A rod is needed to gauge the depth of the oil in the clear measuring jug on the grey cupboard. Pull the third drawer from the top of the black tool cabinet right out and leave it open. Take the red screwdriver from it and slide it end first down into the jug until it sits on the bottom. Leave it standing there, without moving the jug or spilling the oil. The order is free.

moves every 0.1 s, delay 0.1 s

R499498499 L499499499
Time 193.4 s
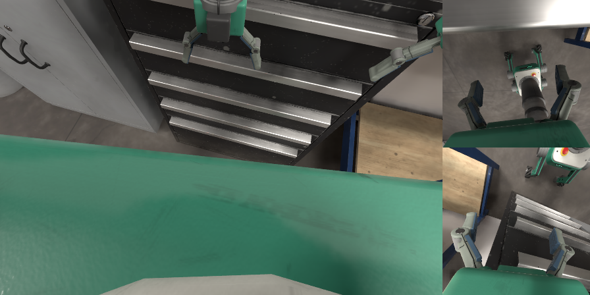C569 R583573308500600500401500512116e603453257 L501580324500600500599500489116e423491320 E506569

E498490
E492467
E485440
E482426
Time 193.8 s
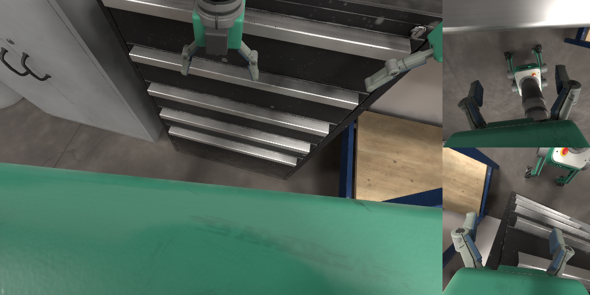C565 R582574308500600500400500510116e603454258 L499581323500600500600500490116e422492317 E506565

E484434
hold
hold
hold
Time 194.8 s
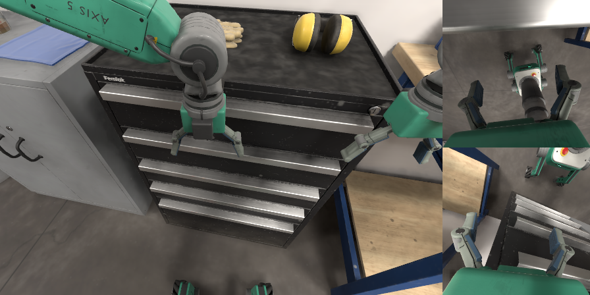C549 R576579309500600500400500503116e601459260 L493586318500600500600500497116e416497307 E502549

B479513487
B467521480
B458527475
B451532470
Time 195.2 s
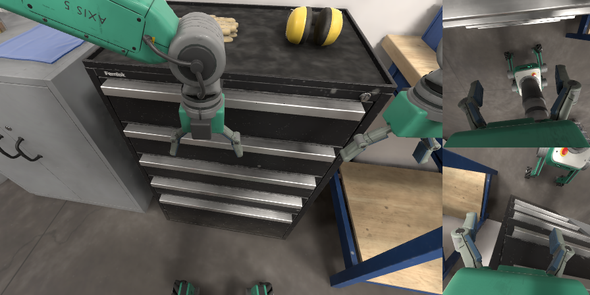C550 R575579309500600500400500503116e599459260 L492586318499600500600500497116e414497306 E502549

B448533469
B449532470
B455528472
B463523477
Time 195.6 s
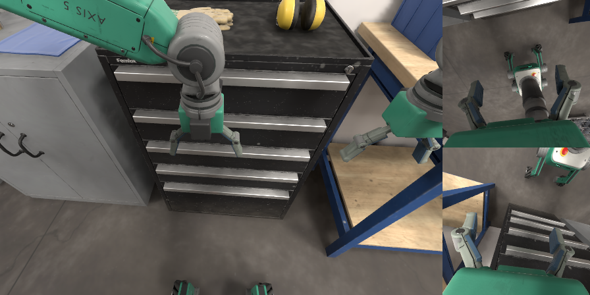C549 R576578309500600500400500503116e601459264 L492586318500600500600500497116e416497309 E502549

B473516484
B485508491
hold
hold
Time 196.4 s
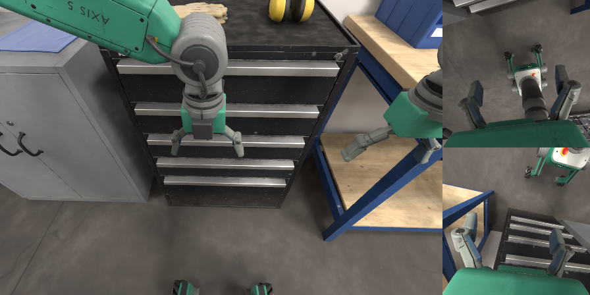C549 R576579309500600500400500503116e601459261 L493586318500600500600500497116e416497307 E502549

hold
hold
hold
L495507504505495495460
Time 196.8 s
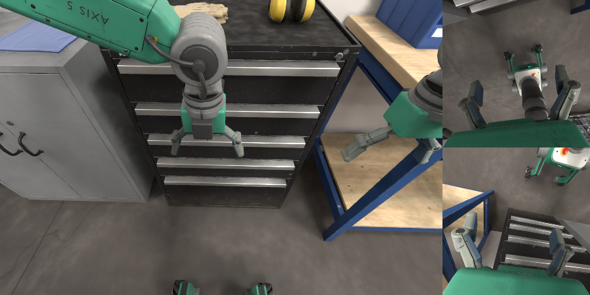C549 R576579309500600500400500503116e601459260 L493586318500600500600500497116e416497307 E502549

L490516510509491491460
L487520512511489489460
L487519512511489488500
L488518511511489488500
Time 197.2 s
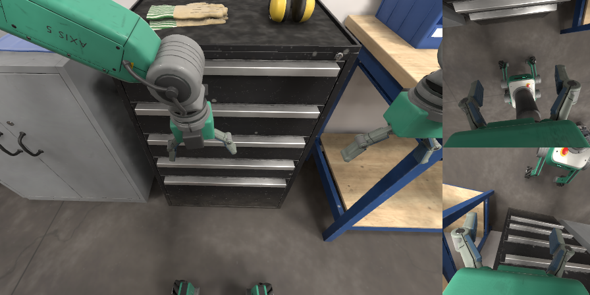C549 R576579309500600500400500503116e601459260 L489593323511598513599487509109e411497306 E502549

L488519511511489489466
L488519511511490489500
L488519511510490489500
L488519510510489489500
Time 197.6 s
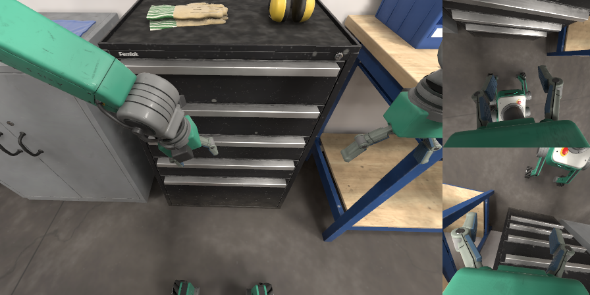C549 R576579309500600500400500503116e601459260 L484602328525591533592467522067e401504306 E502549

L488519511511489488500
L488518512512489488500
L488518512512489489500
L489518511511489489500
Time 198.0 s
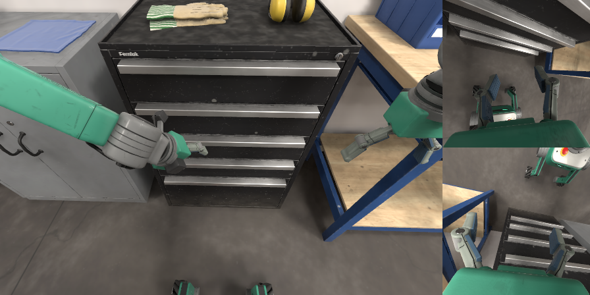C549 R576579309500600500400500503116e601459260 L480610333532581549582451529065e393517307 E502549

L489518512511489488500
L488518512512489488500
L487519512512489489500
L488519512512489489500
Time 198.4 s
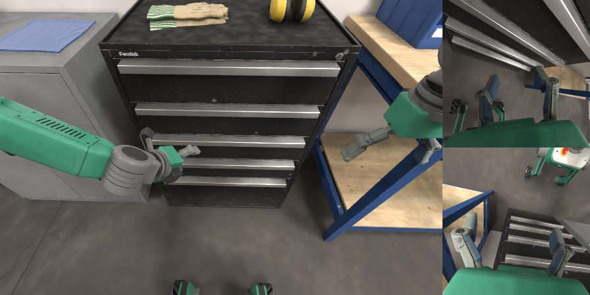C549 R576579309500600500400500503116e601459260 L474620339535565568565431532065e383542304 E502549

L488518512511489489500
L488518512511489488500e492544486
L488518512512489488500
L488518512512489489500
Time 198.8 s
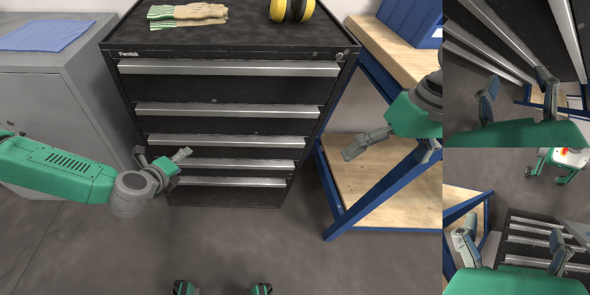C549 R576579309500600500400500503116e601459260 L469628344532547582547417529065e379559299 E502549

L489517513511489489500
L490517514511489489500
L491517515511489489500
L491516516511489489500
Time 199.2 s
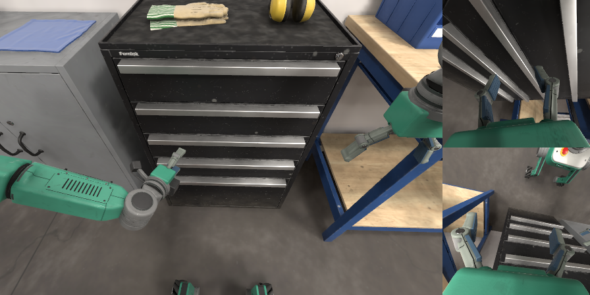C549 R576578309500600500400500503116e601459260 L465636350524529593529407522065e382573295 E502549

L492516517511489489500
L493514518511489489500
L495513520511489489500
L497511522511489489500
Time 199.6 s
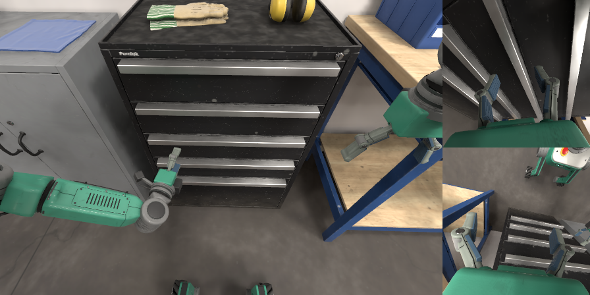C549 R576578309500600500400500503116e601459260 L462643358511510599510401509065e390585293 E502549

L498509521510490490500
L499504513507493493500
Le507508497
hold
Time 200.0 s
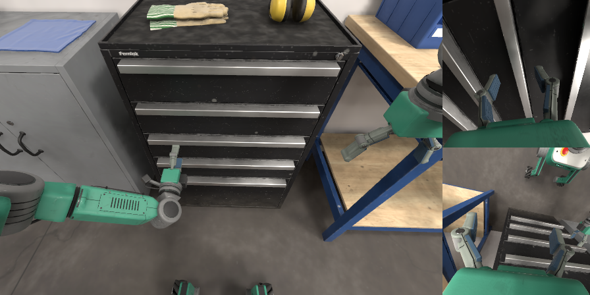C549 R576579309500600500400500503116e601459260 L461646364502499600500400499065e398591292 E502549

hold
hold
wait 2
L500497499
hold
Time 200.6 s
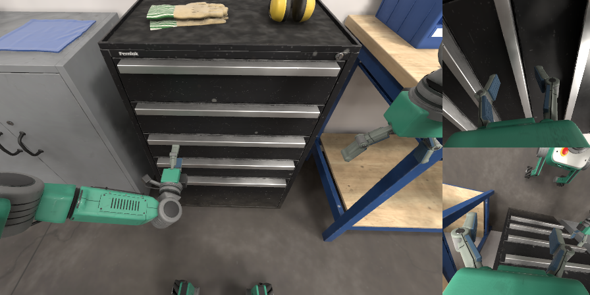C549 R576578309500600500400500503116e601459260 L461645364502500600500400500065e397591291 E502549

hold
hold
L500498514
L501497528
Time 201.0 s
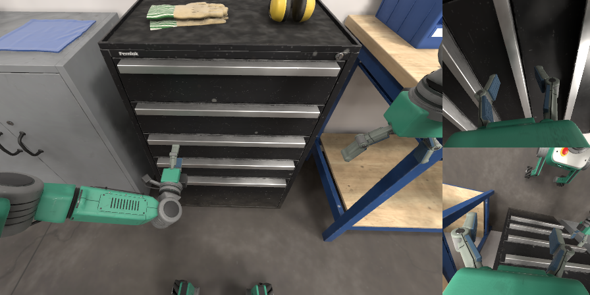C549 R576578309500600500400500503116e601459260 L461645365502500600500400500065e397591291 E502549

L502497531
L501498525499501501500
L501497519
L500498514
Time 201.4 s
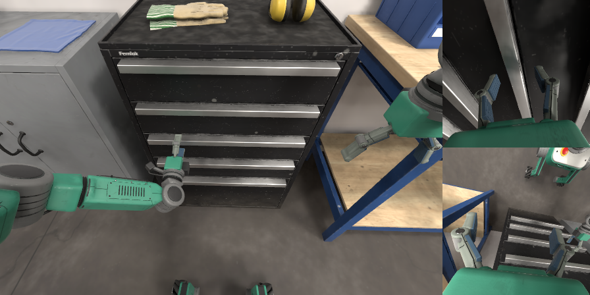C549 R576578309500600500400500503116e601459260 L462644378503500600501400500065e403589295 E502549

L500499507
L500498502
hold
L500498499500500500460
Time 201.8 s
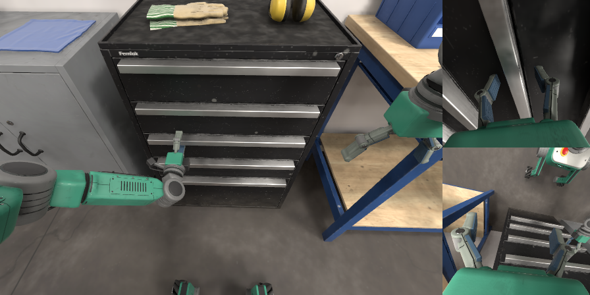C549 R576578309500600500400500503116e601459260 L462645380503500600501400500065e403589296 E502549

L500498500500500500460
L500498500500500500460
L500499499500500500460
L500499499500500500463
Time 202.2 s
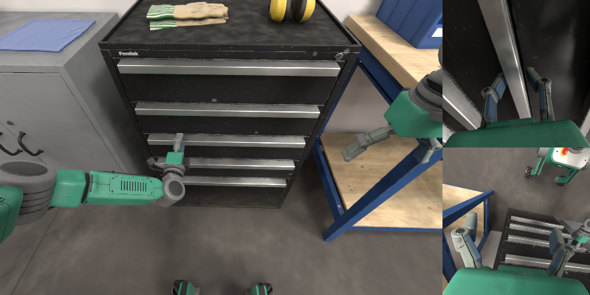C549 R576578309500600500400500503116e601459260 L462644380503500600501400500026e404589296 E502549

hold
hold
hold
L500498499500500500500
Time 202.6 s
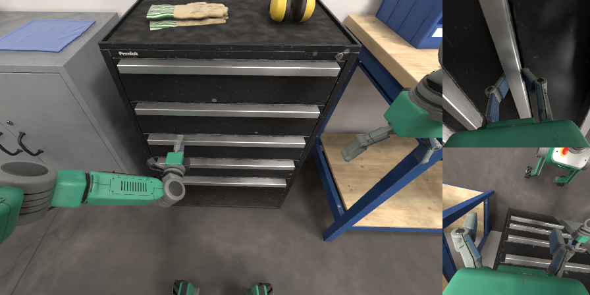C549 R576578309500600500400500503116e601459260 L462645380503500600500400500021e404589296 E502549

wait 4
L499498498
hold
hold
L499498491
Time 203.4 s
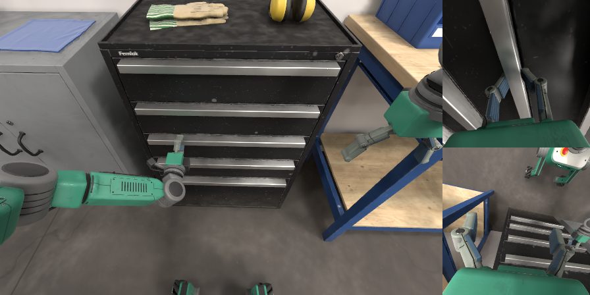C549 R576578309500600500400500503116e601459260 L462645380503499600500400499021e404589296 E502549

L499498483
L499498473e488503492
L499498465
L498498456
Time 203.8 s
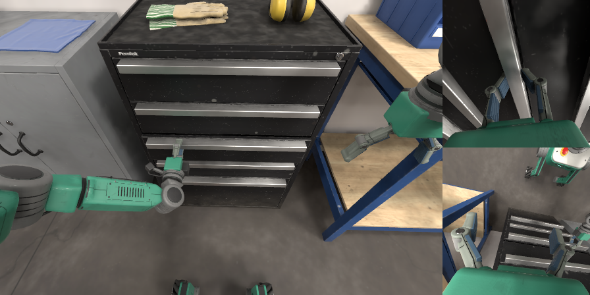C549 R576579309500600500400500503116e601459260 L462645371503499600500400499021e400590293 E502549

L498498452
L498498448
L498498447e485508486
L498498447e486509485
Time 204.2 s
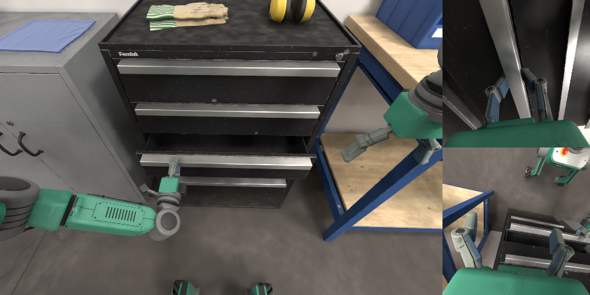C549 R576579309500600500400500503116e601459260 L461645350502499600500400499021e394593288 E502549

L498498448e489509485
L498498447
L498498447
L498498447
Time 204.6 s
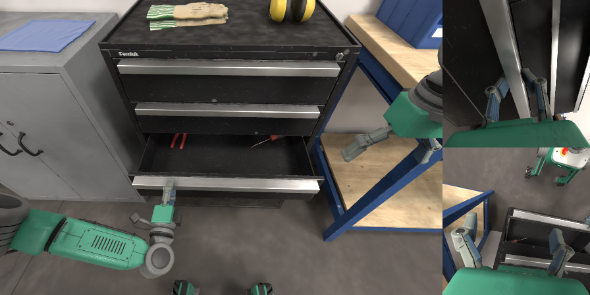C549 R576579309500600500400500503116e601459260 L461645327502499600500400499021e390597281 E502549

L498498448e494512482
L498498449e490517471
L498498451e486520460
L498498457e486518458
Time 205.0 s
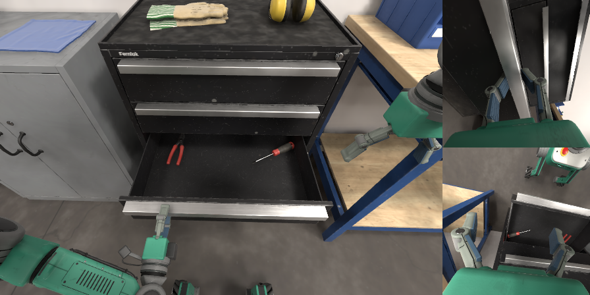C549 R576579309500600500400500503116e601459260 L460645309502499600500400499021e388602274 E502549

L498498463e488514461
L498498470e490510468
L499498475e494507477
L499498479e495505481
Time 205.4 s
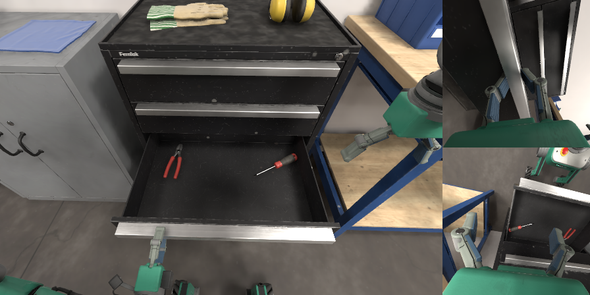C549 R576579309500600500400500503116e601459261 L460645294503498600500400498021e384609258 E502549

L499498483e494504481
L499498490e495502487
L499498496
hold
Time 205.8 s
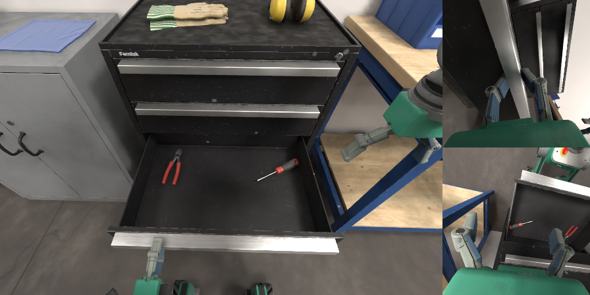C549 R576579309500600500400500503116e601459261 L460645289503498600500400498021e383611251 E502549

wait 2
L499498497
L499498495
L499498493
L499498493
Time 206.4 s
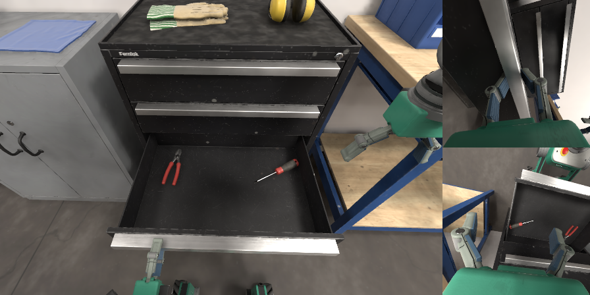C549 R576579309500600500400500503116e601459261 L460645288503498600500400498021e383612250 E502549

L499498493
L499498493
L499498492
L500498499500500500500
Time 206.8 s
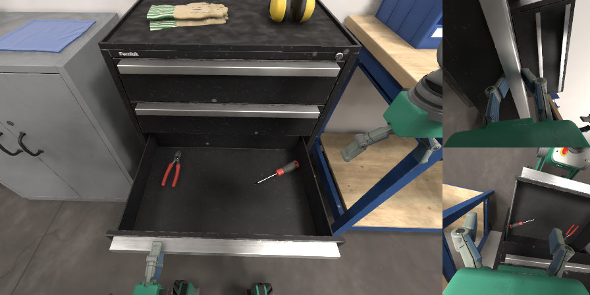C549 R576579309500600500400500503116e601459261 L460645286503498600500400498021e383612249 E502549

L499498499499500500500
hold
hold
hold
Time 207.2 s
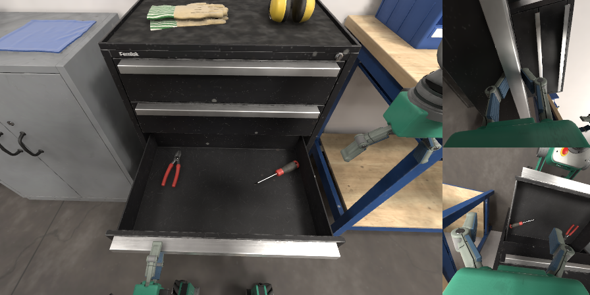C549 R576579309500600500400500503116e601459261 L460645287503497600500400497020e383612250 E502549

hold
L500499499500500500500
hold
hold
hold
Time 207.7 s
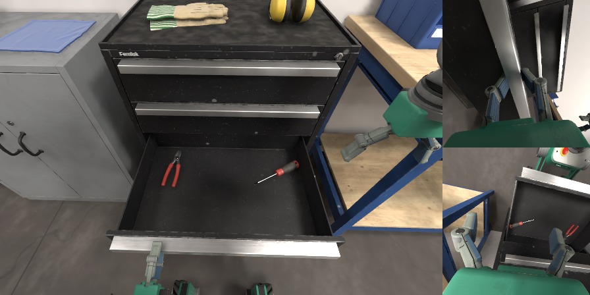C549 R576579309500600500400500503116e601459261 L460645287503496600500400496020e383612250 E502549

L500499499500500500500
hold
hold
hold
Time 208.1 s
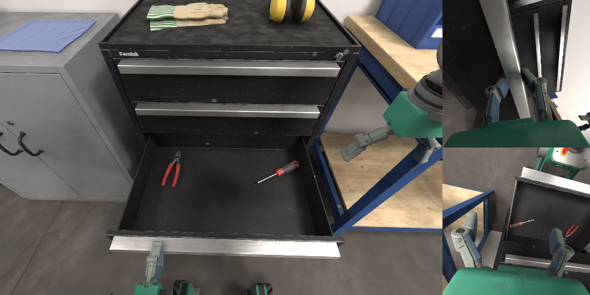C549 R576579309500600500400500503116e601459261 L460645287503495600500400495020e383612250 E502549

R498507505500493498460 L500499499499500500540
R497517512499485496460
R496522516498482495460
R496520515499482495500
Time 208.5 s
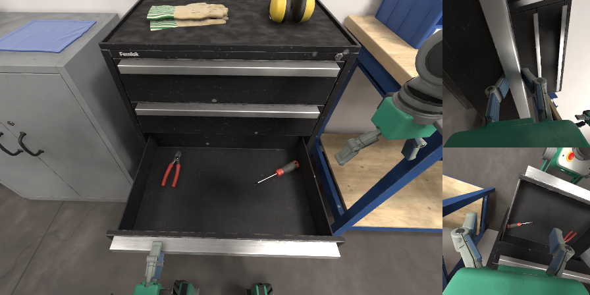C549 R576584313504600499401504489115e599461266 L460645287503495600500400495020e384612250 E502549

R496520514500482495460
R496520515499482495470 L499499499498500500500
R496520516499482495500 L495499493496500500500
R496520515499482496500 L490498484496500501500e488497485
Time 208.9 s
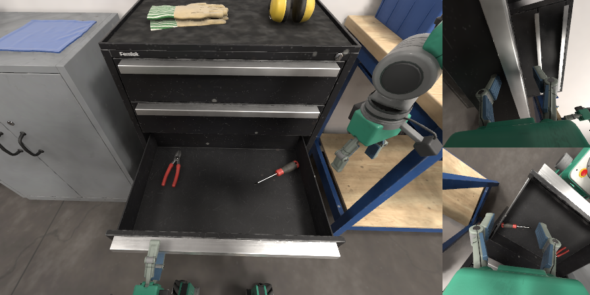C549 R574593320512599498408510463076e593468278 L459645286502497600500400497060e383612250 E502549

R496520514500482496500 L485497476e484497475
R497520515500482495500 L483494473500500500500e484495478
R497520516499482495500 L482485478e482491484
R497520516499483495500 L482476486e478487482
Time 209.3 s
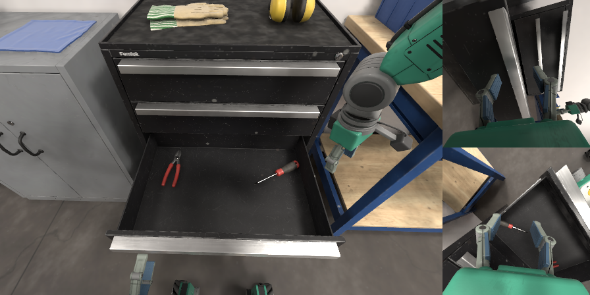C549 R573602327518598501422515440056e586475288 L453643277503501600500400501060e377610242 E502549

R497520515499483495500 L484469492e477484486
R496520515500482495500 L485466496e479483494
R496521515499482495500 L486466498e481483499
R497521515499482495500 L487467499e482483500
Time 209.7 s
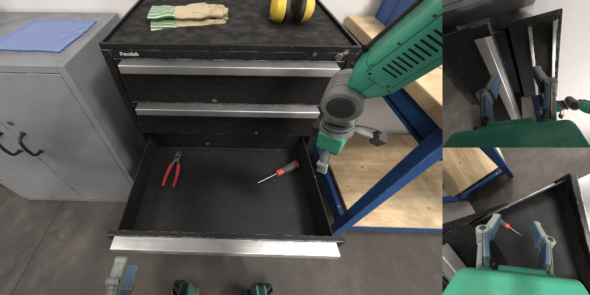C549 R571613334526597505444519419056e578486298 L446629273503501600500400501060e366602237 E502549

R497520515499482496500 L489471499
R497520515500482496500e489522513 L492477499
R497520516500482495500 L496487499
R497520516499482495500
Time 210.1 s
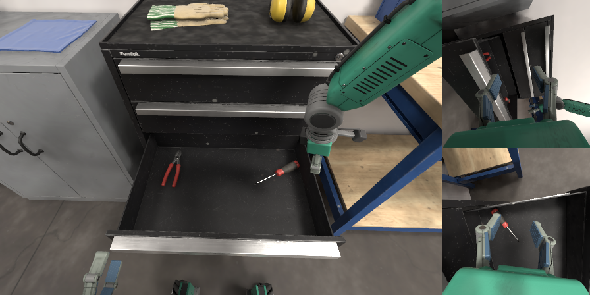C549 R569622341530595511469521407056e573495303 L442620273503501600500400501060e361597236 E502549

R497520515499482495500
R497521515499482496500
R497520515499482496500
R497520516500482495500
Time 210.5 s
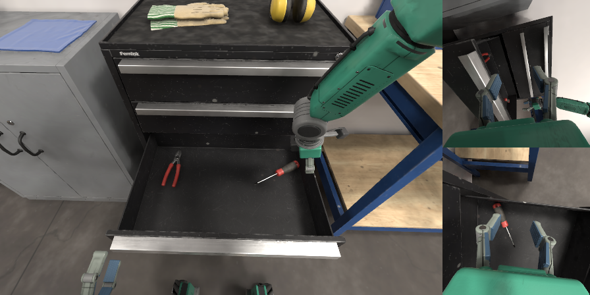C549 R568630347533593516492520402056e569502306 L442620273503500600500400500060e361597236 E502549

R497520516500482495500
R496520515499482495500
R497521515499482496500e494527507
R496521516499482496500e494527506
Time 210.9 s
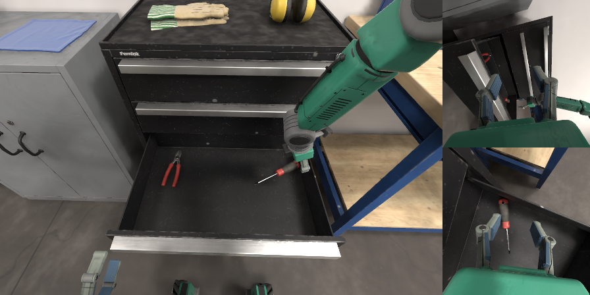C549 R566640354534591523520517403056e564512309 L442620273502500600500400500060e361597236 E502549

R497520516500482496500e494526505
R497518514500484496500
R498511508500490497500
hold
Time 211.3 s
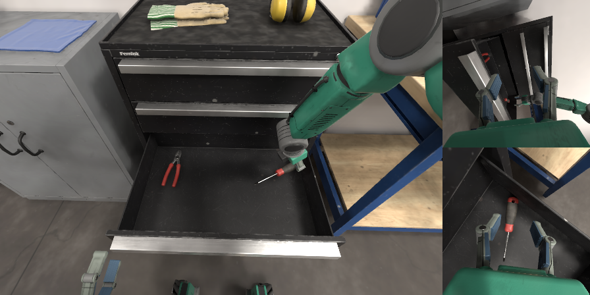C549 R565649361534589530543514411056e562522311 L442620273502500600500400500060e361597236 E502549

hold
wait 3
R501498499
R502498499 L502499499
R502498499
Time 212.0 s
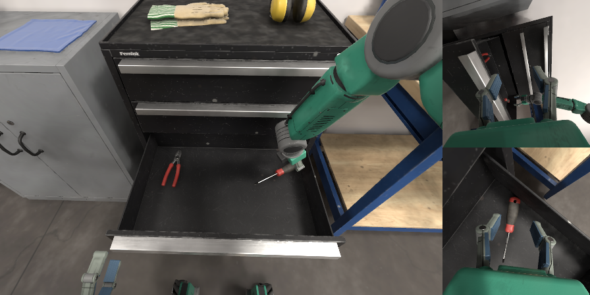C549 R565649361534589531544514411056e561523311 L442620273502500600500400500060e362597236 E502549

hold
hold
R500513503
R501527507
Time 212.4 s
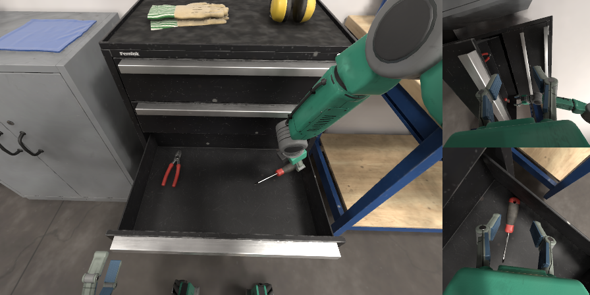C549 R565649361534589531544514411056e562523311 L442620273502500600500400500060e362597236 E502549

R501534507
R501530507
R500525505
R501521505
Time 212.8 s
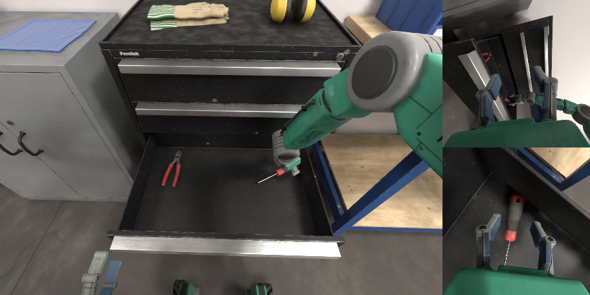C549 R565663364534589530544514411056e562537312 L442620273502500600500400500060e362597236 E502549

R501516504
R501512502
R500506500
hold
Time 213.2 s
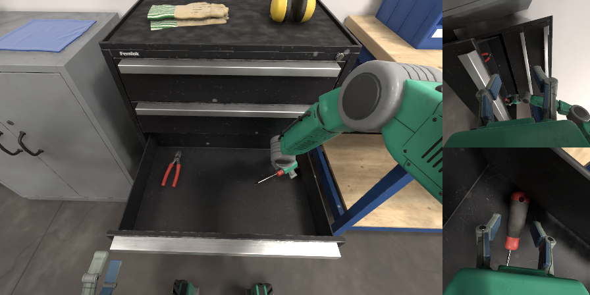C549 R565670366534589531544514411056e562547312 L442620273502500600500400500060e362597236 E502549

hold
R500499500500500500460
R501499500500500500460
R501499499500500500460
hold
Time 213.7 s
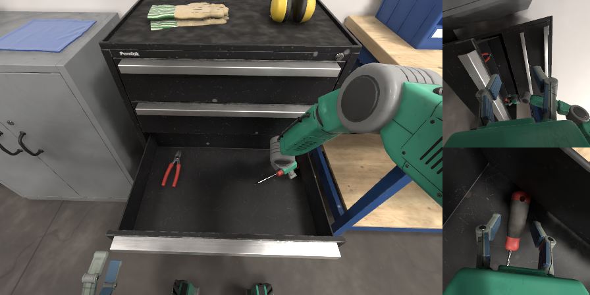C549 R565670366534589531544514411056e562547312 L442620273502500600500400500060e362597236 E502549

R500499499500500500460
R500498499500500500490
R500498499500500501490
R501498499501500501490
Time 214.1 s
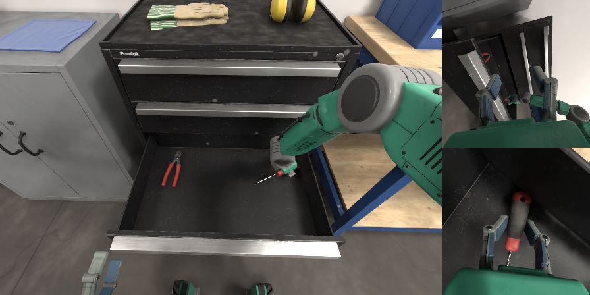C549 R565670366534589530544513411032e562547312 L442620273502500600500400500060e362597236 E502549

hold
hold
hold
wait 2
R495496496e501498500
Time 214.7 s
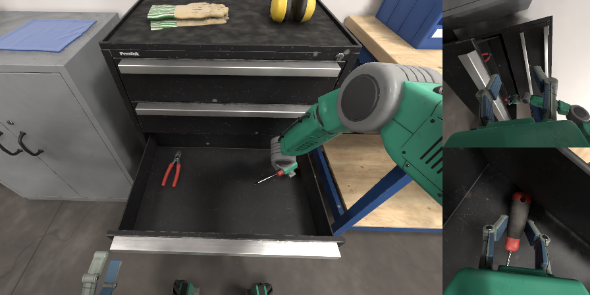C549 R565670366533589531544514412032e562547312 L442620273502500600500400500060e362597236 E502549

R489494492
R481491487
R475489482
R470491479e482491498
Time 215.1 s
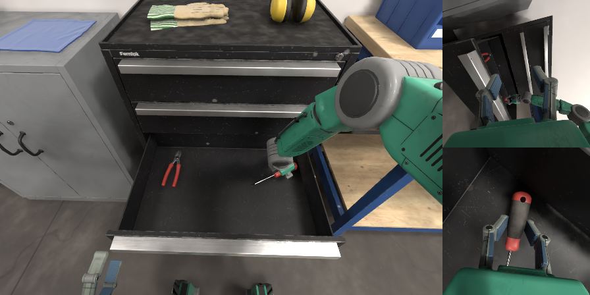C549 R559668362533589531544515412032e557542311 L442620273502500600500400500060e362597236 E502549

R469495477e492497499
R467498476499500500500e496501499
R467499476e496504499
R467498477e495506499
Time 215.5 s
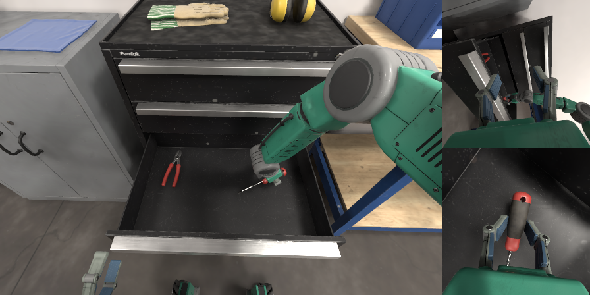C549 R547666354533589531544514412032e554541311 L442620273502500600500400500060e362597236 E502549

R468499478e499508499
R472500480e499510499
R478502484e495510498
R485506489e496513498
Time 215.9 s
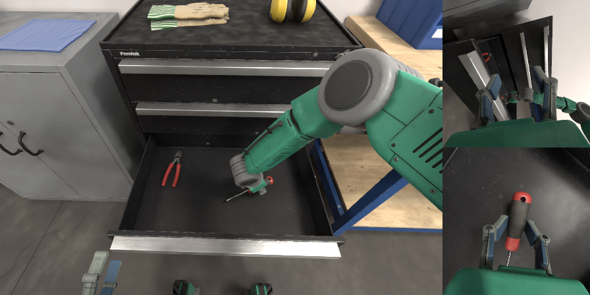C549 R533666344534589531545514411032e552544310 L442620273502500600500400500060e362597236 E502549

R492509495500500500526e500515498
R498507498e503512499
Re501503499
hold
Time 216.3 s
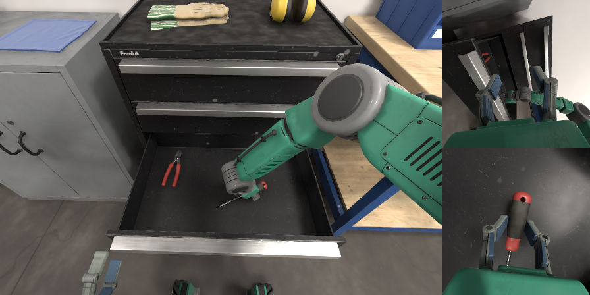C549 R529670342534589530544513411032e552549310 L443620273502500600500400500060e362597236 E502549

hold
hold
hold
hold
